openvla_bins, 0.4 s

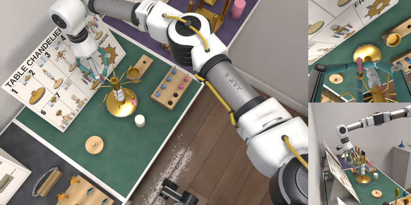R -193 -88 1014, 16 54 82, 97 6 -23, 14, tips 0 -13 199, 12 7 199, -12 7 199. Base. Camera 1078, -1 -34 -94

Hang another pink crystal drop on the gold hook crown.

128 128 128 128 128 128 31 128 123 129 133 131 129 123 131 129 128 128 128
